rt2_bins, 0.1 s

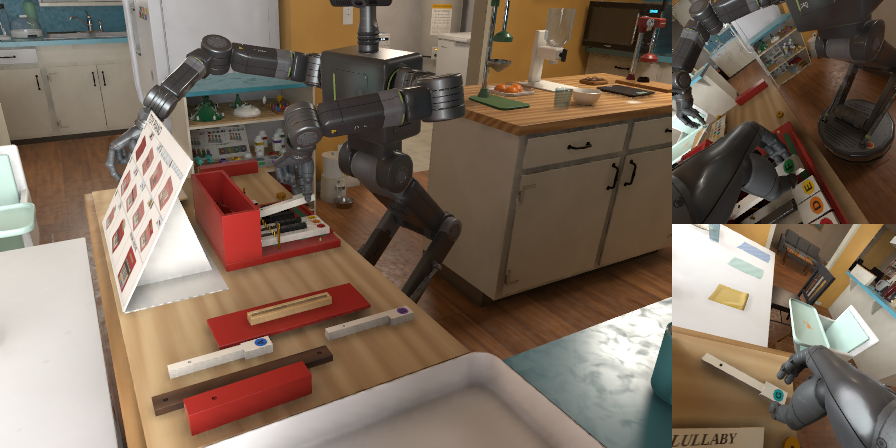R 688 -245 919, 10 14 -99, 82 -58 0, 33, tips 15 23 124, 23 71 126, 6 71 126, -10 40 66, -21 39 60. L 456 254 959, -12 3 -99, 29 96 0, 19, tips 16 -29 125, 20 -62 126, 4 -62 125, -10 -40 66, -21 -39 59. Base. Camera 1155 1173 1416, -59 -69 -42, -76 65 1

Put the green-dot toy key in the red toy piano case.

0 128 128 128 128 128 128 167 128 128 128 128 128 128 128 128 128 128 128 128 128 128 128 128 128 127 128 128 129 244 128 128 128 128 128 128 128 128 128 128 128 128 128 128 128 128 128 128
